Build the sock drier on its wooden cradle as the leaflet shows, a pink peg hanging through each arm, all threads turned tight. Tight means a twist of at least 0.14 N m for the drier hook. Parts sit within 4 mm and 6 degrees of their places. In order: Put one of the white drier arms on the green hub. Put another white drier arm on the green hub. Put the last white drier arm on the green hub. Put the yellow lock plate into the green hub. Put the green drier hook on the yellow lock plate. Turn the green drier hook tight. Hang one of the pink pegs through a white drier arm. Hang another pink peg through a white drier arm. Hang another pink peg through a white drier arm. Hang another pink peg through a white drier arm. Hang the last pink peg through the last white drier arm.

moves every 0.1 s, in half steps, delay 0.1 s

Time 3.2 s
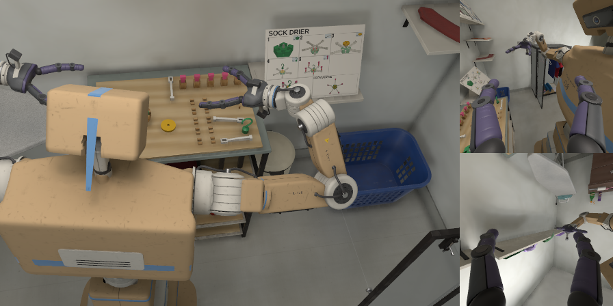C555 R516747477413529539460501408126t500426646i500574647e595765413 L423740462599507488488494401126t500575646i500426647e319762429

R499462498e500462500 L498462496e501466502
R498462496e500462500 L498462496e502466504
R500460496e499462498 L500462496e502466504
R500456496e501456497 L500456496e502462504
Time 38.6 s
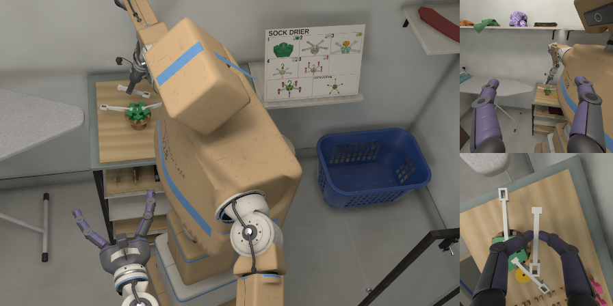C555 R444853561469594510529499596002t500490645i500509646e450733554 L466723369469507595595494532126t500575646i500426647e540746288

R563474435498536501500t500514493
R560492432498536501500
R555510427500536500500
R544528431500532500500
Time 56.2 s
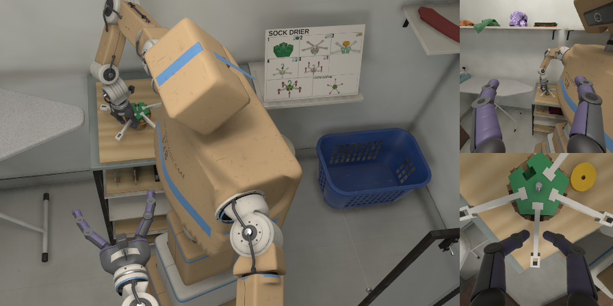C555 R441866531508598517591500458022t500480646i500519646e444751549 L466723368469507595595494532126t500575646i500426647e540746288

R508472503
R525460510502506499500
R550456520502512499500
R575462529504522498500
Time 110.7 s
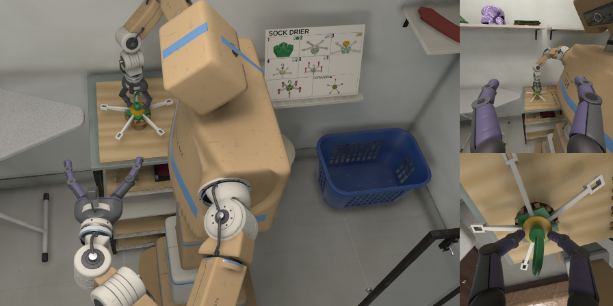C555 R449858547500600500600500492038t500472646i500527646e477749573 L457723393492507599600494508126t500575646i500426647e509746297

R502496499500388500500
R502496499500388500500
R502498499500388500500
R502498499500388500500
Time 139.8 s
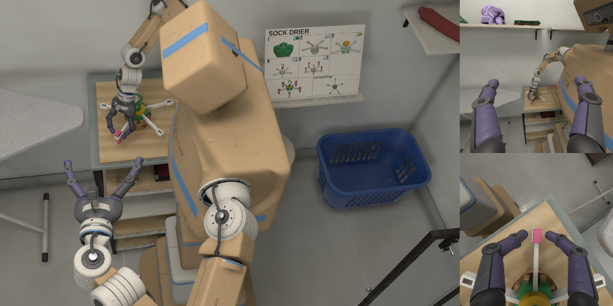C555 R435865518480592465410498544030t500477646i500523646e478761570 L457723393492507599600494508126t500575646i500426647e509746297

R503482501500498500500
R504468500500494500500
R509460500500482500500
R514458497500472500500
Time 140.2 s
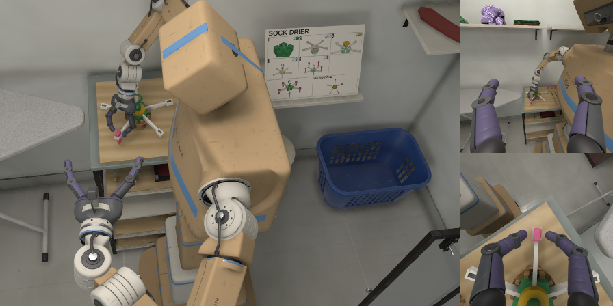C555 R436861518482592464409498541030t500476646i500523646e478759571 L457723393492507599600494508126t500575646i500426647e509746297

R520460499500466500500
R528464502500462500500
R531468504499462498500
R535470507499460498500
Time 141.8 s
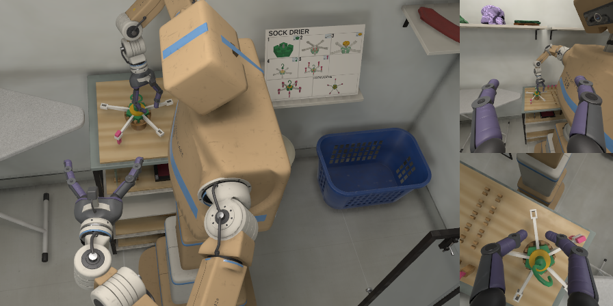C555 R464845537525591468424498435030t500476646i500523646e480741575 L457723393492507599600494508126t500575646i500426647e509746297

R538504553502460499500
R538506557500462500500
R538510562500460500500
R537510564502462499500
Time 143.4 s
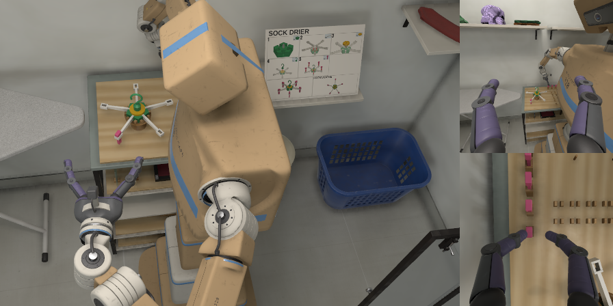C555 R488863598540591507518499402030t500476646i500523646e481752574 L457723393492507599600494508126t500575646i500426647e509746297

R502504513
hold
R501498497500498500500
hold
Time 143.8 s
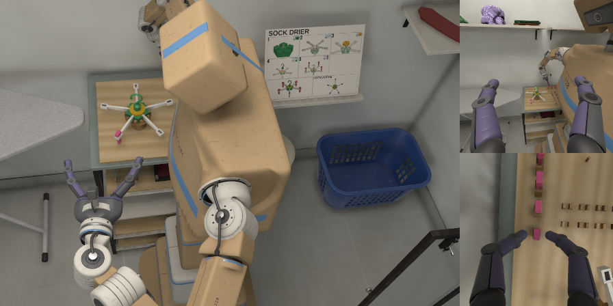C555 R488864600540591508520500402030t500476646i500523646e481754574 L457723393492507599600494508126t500575646i500426647e509746297

hold
R501508497501502502500
R503518496
R503524496
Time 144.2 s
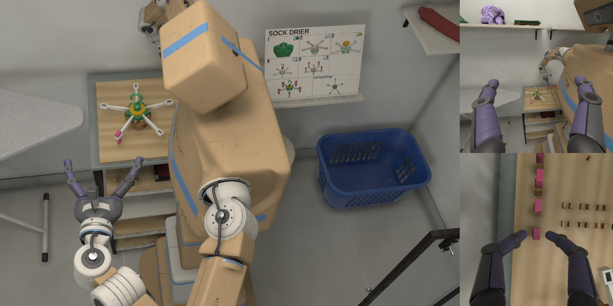C555 R488866599540591508520500402030t500476646i500523646e481754573 L457723393492507599600494508126t500575646i500426647e509746297

R501522497
R502518499
R502512499
R502506499
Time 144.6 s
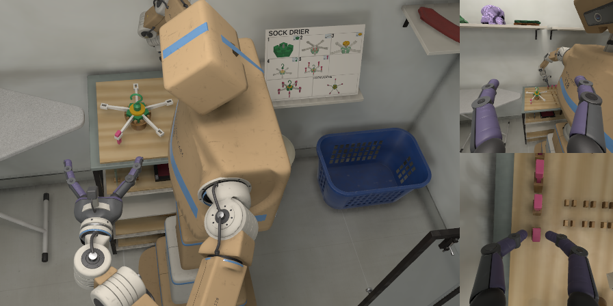C555 R488871599540591508520500402030t500476646i500523646e481760571 L457723393492507599600494508126t500575646i500426647e509746297

hold
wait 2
Rt500505500i500496500
hold
Rt500505500i500496500
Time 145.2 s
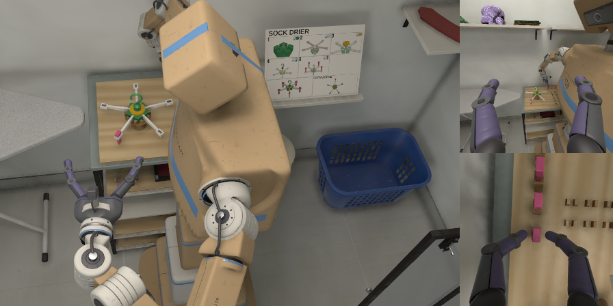C555 R487871599539592508520500402028t500477646i500522646e480761571 L457723393492507599600494508126t500575646i500426647e509746297

Rt500505500i500496500
Rt500505500i500496500
Rt500505500i500496500
Rt500505500i500496500
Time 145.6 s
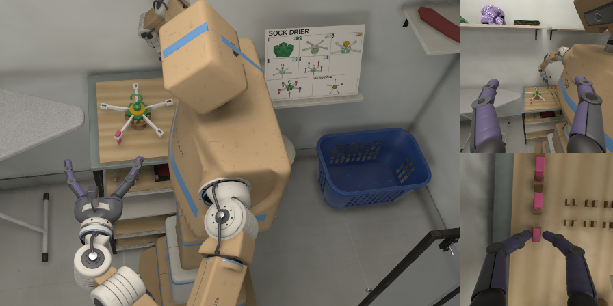C555 R487871599539592508520500402015t500485646i500517646e480761571 L457723393492507599600494508126t500575646i500426647e509746297

Rt500505500i500496500
Rt500502499i500497499
Rt500506497i500489496
Rt500511494i500482492
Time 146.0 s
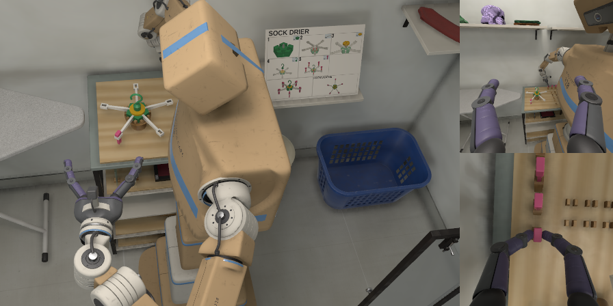C555 R487871599540591508520500402011t500488646i500515647e480761571 L457723393492507599600494508126t500575646i500426647e509746297

Rt500512494i500481491
R504488498t500512495i500481492
R503472496
R504456498
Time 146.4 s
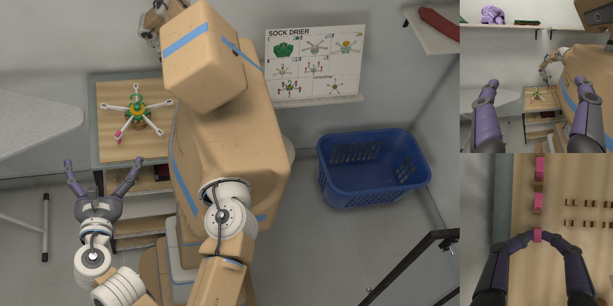C555 R488870599539592508520500402009t500489645i500514646e481759572 L457723393492507599600494508126t500575646i500426647e509746297

R504448498
R497452495500492500500
R488466490500480500500
R476478483500470500500
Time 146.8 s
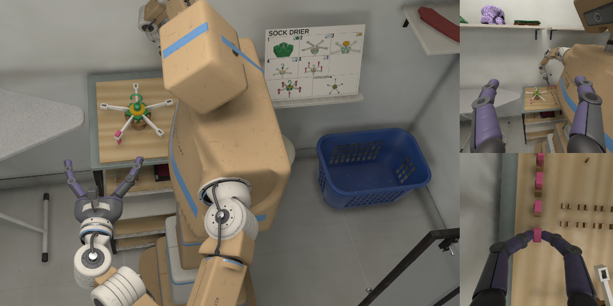C555 R487862599539592510523501403008t500489646i500514646e482750575 L457723393492507599600494508126t500575646i500426647e509746297

R464478478500466500500
R454476476500462500500
R453474472499460498500
R453476472500462500500
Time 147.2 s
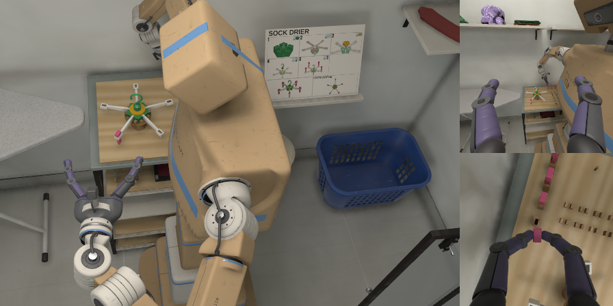C555 R480857595536592519545501411008t500489646i500514646e481746575 L457723393492507599600494508126t500575646i500426647e509746297

R453476474500462500500
R456478475500462500500
R459478476500462500500
R461480477500462500500
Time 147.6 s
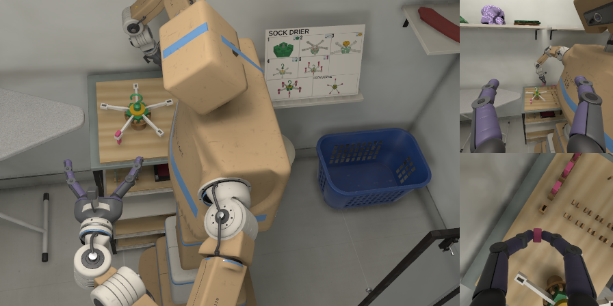C555 R469853590529591528568500427008t500489646i500514646e480745575 L457723393492507599600494508126t500575646i500426647e509746297

R464480478502460499500
R465482480502462499500
R468484480500462500500
R470486481500462500500
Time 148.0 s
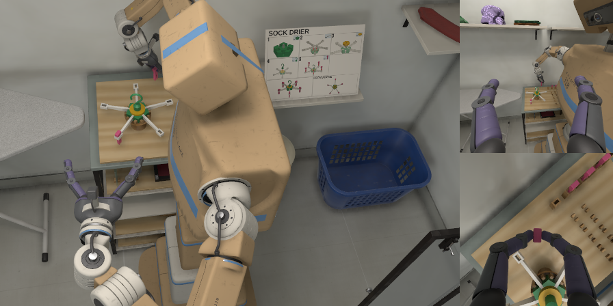C555 R460849586520591536588500452008t500489646i500514646e479745575 L457723393492507599600494508126t500575646i500426647e509746297

R471486483500460500500
R474488484500460500500
R475490486500460500500
R478494487500462500500
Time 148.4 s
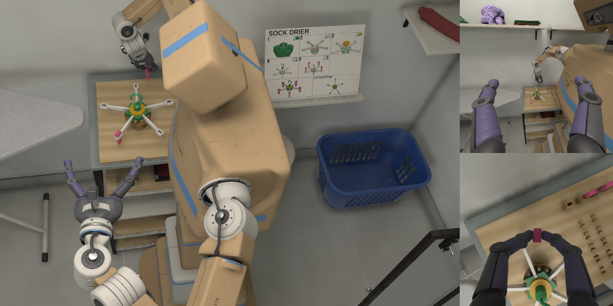C555 R454847583510591540597500475008t500489646i500514646e479745575 L457723393492507599600494508126t500575646i500426647e509746297

R478496487500462500500
R477500485501464502500
R477502485501466502500
R478504487500472500500
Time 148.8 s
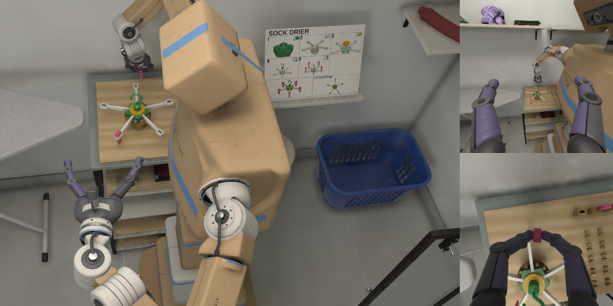C555 R448847580499591541600500503008t500489646i500514646e479744575 L457723393492507599600494508126t500575646i500426647e509746297

R480504488500482500500
R487502491501490502500
hold
hold
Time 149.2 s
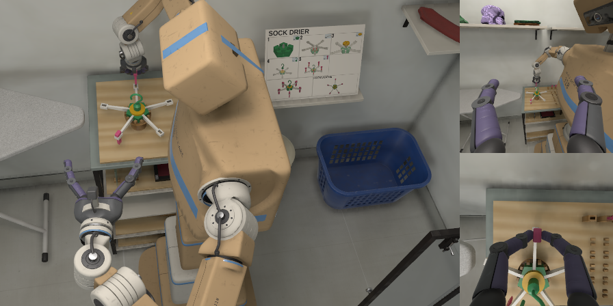C555 R443848578493591541598500517008t500489646i500514646e478746574 L457723393492507599600494508126t500575646i500426647e509746297

hold
R503506501
R501516502499500498500
R501518502
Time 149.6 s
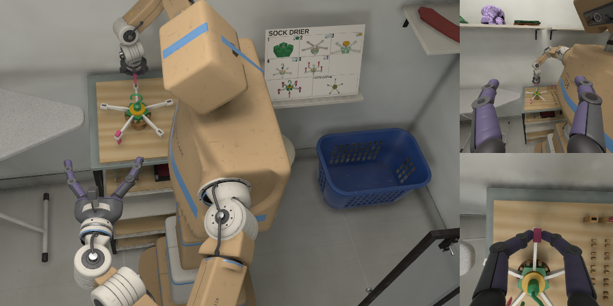C555 R443849578493591541598500518008t500489646i500514646e478746574 L457723393492507599600494508126t500575646i500426647e509746297

R500514500
R502514499
R502514499
R504516498
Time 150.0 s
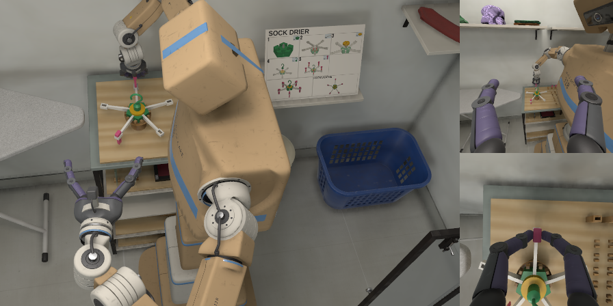C555 R443853578493591541598499518008t500489646i500514646e478750574 L457723393492507599600494508126t500575646i500426647e509746297

R504518498
R503524501
R502526499
R504528498
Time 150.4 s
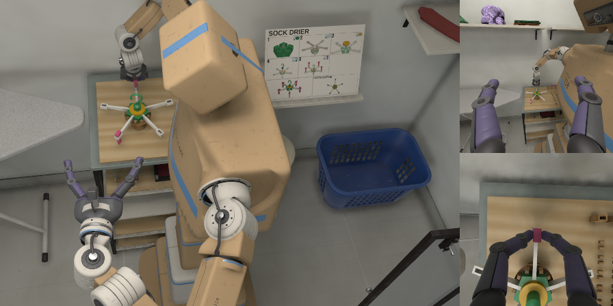C555 R443859578494591541598499518008t500489646i500514646e477754573 L457723393492507599600494508126t500575646i500426647e509746297

R504526498
R502522499
R502514499e493510495
R504508498e491504496
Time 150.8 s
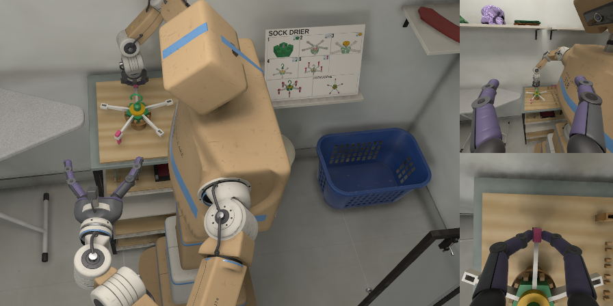C555 R443864578494591541598499518008t500489646i500514646e477757572 L457723393492507599600494508126t500575646i500426647e509746297

hold
R502498499
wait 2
Rt500506497i500490496
Rt500499500i500499500
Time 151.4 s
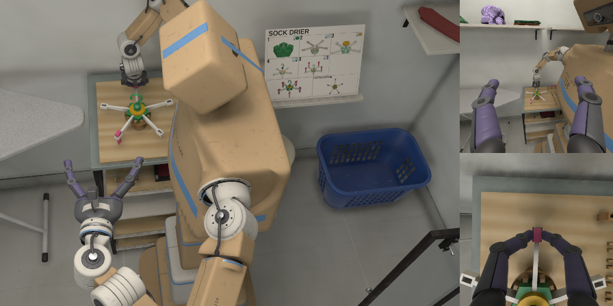C555 R443865578493591541598499518009t500488646i500514646e476757571 L457723393492507599600494508126t500575646i500426647e509746297

Rt500498500i500502500
Rt500496500i500504500
Rt500490500i500509500
Rt500490500i500509500
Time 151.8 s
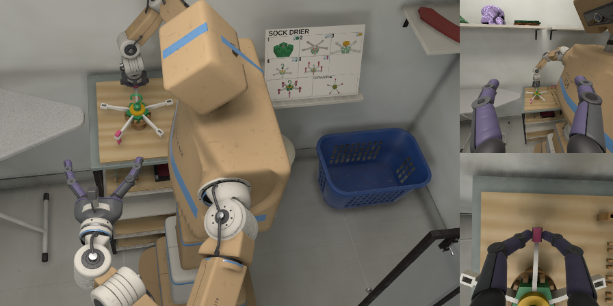C555 R443865578493591541598499518019t500483646i500518646e476757571 L457723393492507599600494508126t500575646i500426647e509746297

Rt500494500i500505500
hold
R502490499500502500500
R503478501500504500500
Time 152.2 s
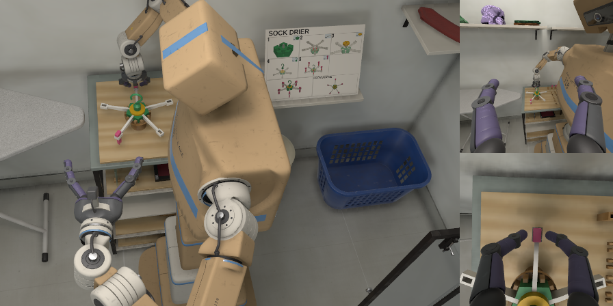C555 R443864578494591541598499517030t500477646i500523646e476757571 L457723393492507599600494508126t500575646i500426647e509746297

R506468504498512501500
R514466506498522501500
R521466512497532499500
R530466514497536499500
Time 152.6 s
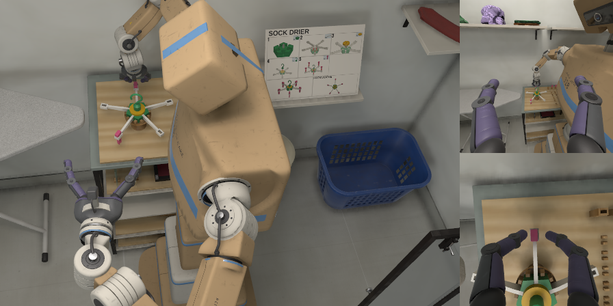C555 R446858579499592540600500503030t500477646i500523646e477753572 L457723393492507599600494508126t500575646i500426647e509746297

R539466519497538499500
R546470520497540499500
R551474521497540499500
R554476522497540499500
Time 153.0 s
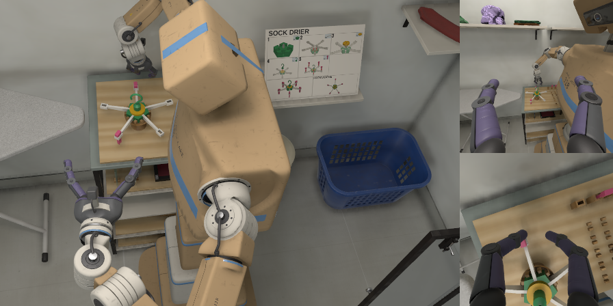C555 R455852583510592537597500475030t500477646i500523646e479746574 L457723393492507599600494508126t500575646i500426647e509746297

R556480523498538501500
R562486525498538501500
R566490525496538502500
R569494526496538502500
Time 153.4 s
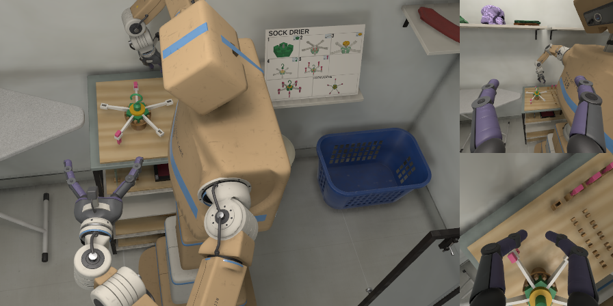C555 R467849588519593531586500449030t500477646i500523646e482738576 L457723393492507599600494508126t500575646i500426647e509746297

R568498524496538502500
R573502526498538501500
R578508526498538501500
R579512528496538502500
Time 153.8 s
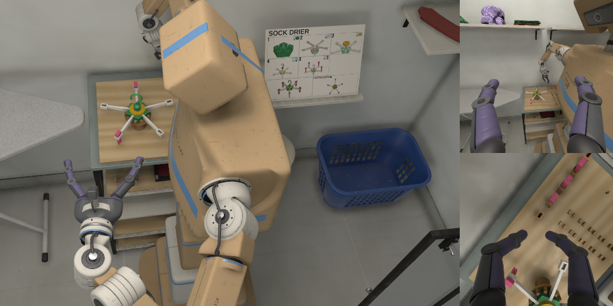C555 R482851594526594524569499428030t500477646i500523646e484733576 L457723393492507599600494508126t500575646i500426647e509746297

R581516527497538504500
R582520526499538503500
R585526527499538503500
R585532527499538503500
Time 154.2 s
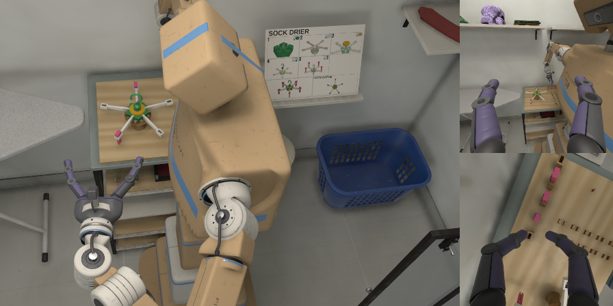C555 R497855599529594516549499413030t500477646i500523646e485734577 L457723393492507599600494508126t500575646i500426647e509746297

R582532526499536503500
R574532523499532503500
R555524517499526503500
R538516510501518502500
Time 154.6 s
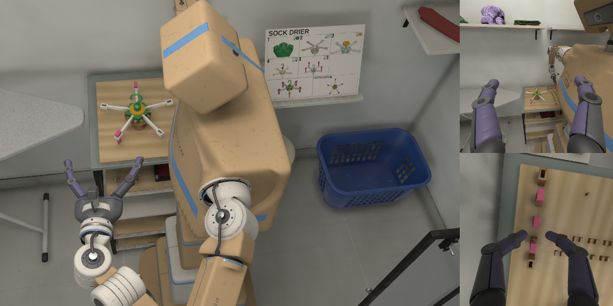C555 R512862604531595507526499404030t500477646i500523646e486742577 L457723393492507599600494508126t500575646i500426647e509746297

R523508506501510502500
hold
hold
hold
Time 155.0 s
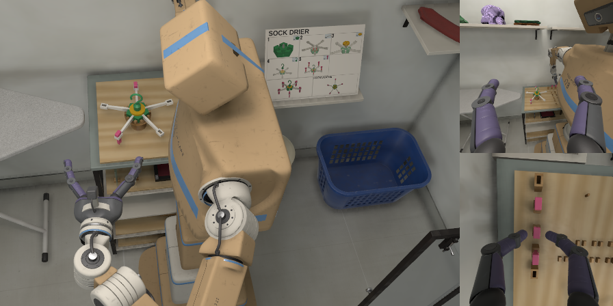C555 R516864605530595505520499402030t500477646i500523646e487746576 L456723393492507599600494508126t500575646i500426647e509746297

R503508496503500501500
R504518496
R503524496503500501500
R502524499
R502518499
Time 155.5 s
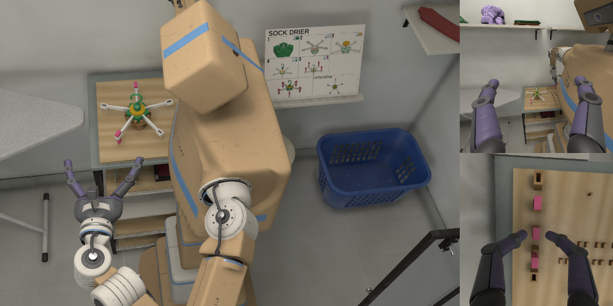C555 R516868605530595506520500402030t500477646i500523646e488750576 L457723393492507599600494508126t500575646i500426647e509746297

R502512499
R502506499
hold
R502498499
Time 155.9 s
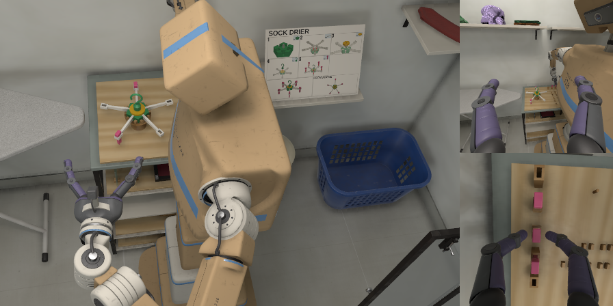C555 R516871605530595507520501402030t500477646i500523646e488753575 L457723393492507599600494508126t500575646i500426647e509746297

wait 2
Rt500505500i500496500
hold
Rt500505500i500496500
Rt500505500i500496500
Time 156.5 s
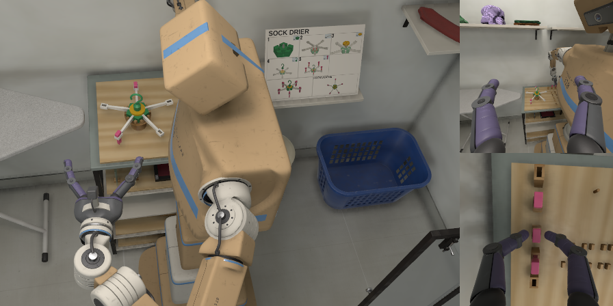C555 R516871605530595507520501402023t500481646i500520646e488753575 L457723393492507599600494508126t500575646i500426647e509746297

Rt500505500i500496500
Rt500505500i500496500
Rt500505500i500495500
Rt500505500i500495500
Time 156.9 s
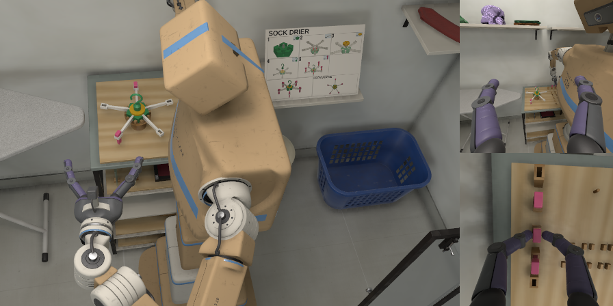C555 R516871605530595507520501402014t500486646i500516646e488753575 L457723393492507599600494508126t500575646i500426647e509746297

Rt500502499i500497499
Rt500506497i500490496
Rt500511494i500483492
Rt500512494i500481491
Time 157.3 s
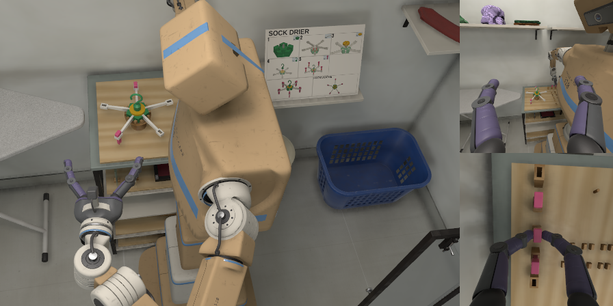C555 R516871605530595507520501402010t500488646i500515646e488753575 L457723393492507599600494508126t500575646i500426647e509746297

R504488498t500512495
R504472498
R501456497
R500446496
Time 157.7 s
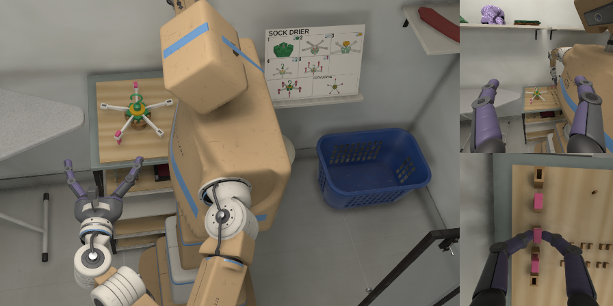C555 R516869605530595507520501402009t500489645i500514646e488751576 L457723393492507599600494508126t500575646i500426647e509746297

R492450479500506500500
R478466453500516500500
R463476427498524501500
R455478411497528499500
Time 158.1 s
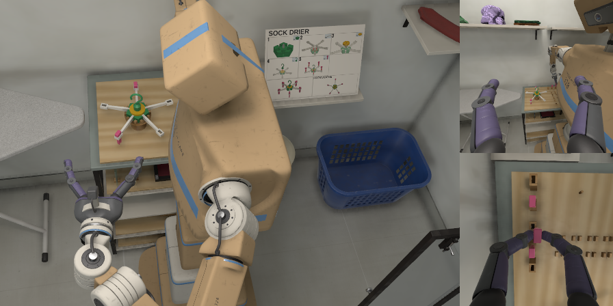C555 R514860600530595506515502401009t500489646i500514646e486740577 L457723393492507599600494508126t500575646i500426647e509746297

R451476402499530498500
R449476398500532500500
R450476400498532501500
R449478403497532499500
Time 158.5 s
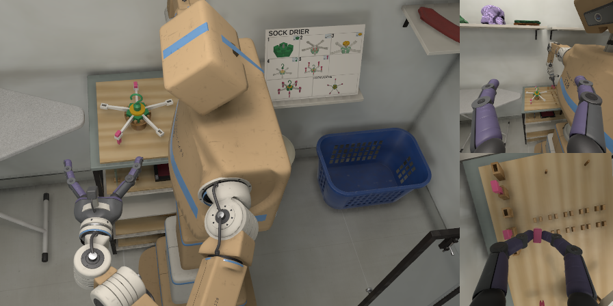C555 R503856581531595500494502400008t500489646i500514646e485733577 L457723393492507599600494508126t500575646i500426647e509746297

R446478402497534499500
R448478405500534500500
R447478404500536500500
R446478402497538499500
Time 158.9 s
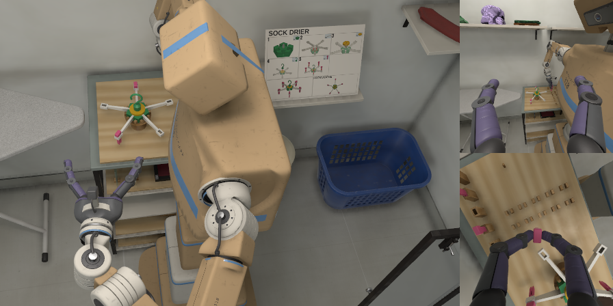C555 R491851558529595492467502405008t500489646i500514646e484732576 L457723393492507599600494508126t500575646i500426647e509746297

R447482404497538499500
R447484404500540500500
R449490412500538500500
R453496420500534500500
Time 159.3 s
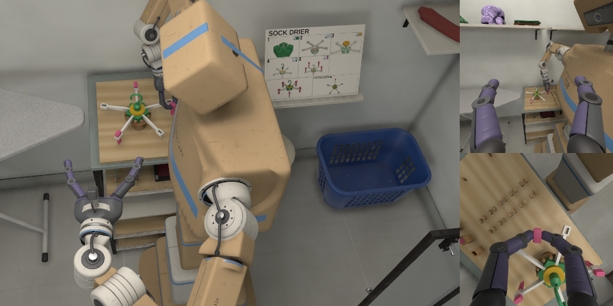C555 R479847538526595484443501418008t500489646i500514646e482739576 L457723393492507599600494508126t500575646i500426647e509746297

R465500435497526499500
R477504454498516501500
R487504473498508501500
R497500490
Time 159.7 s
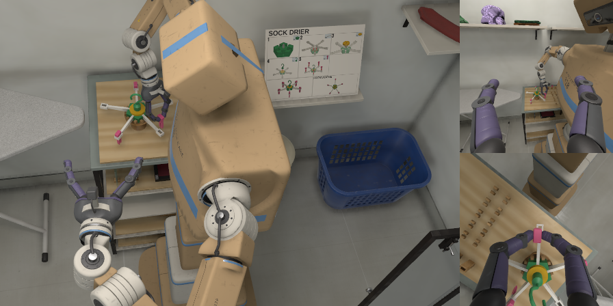C555 R472848525523595479430501428008t500489646i500514646e479747574 L457723393492507599600494508126t500575646i500426647e509746297

hold
hold
R503506501501500502500
R504514503500498504500
R505516502
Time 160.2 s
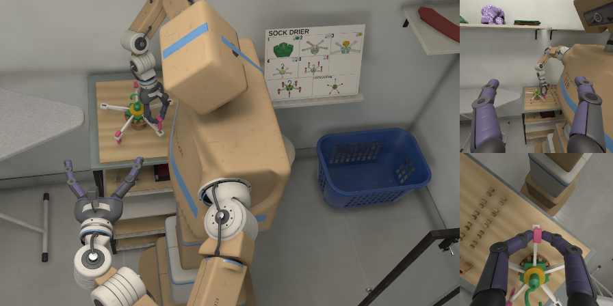C555 R471849525522595479430500429008t500489646i500514646e479747574 L457723393492507599600494508126t500575646i500426647e509746297

R503514501
R502514499
R502516499
R502518499
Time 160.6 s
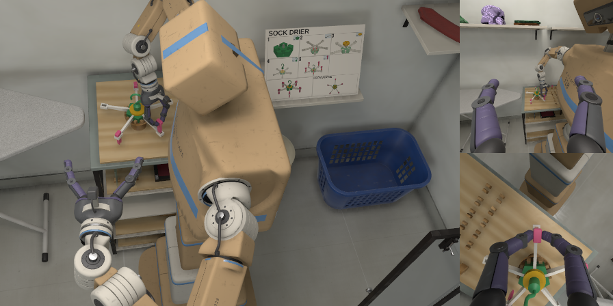C555 R471852525521595479430499428008t500489646i500514646e479749574 L457723393492507599600494508126t500575646i500426647e509746297

R502520499
R503524501
R503526501
R502528499
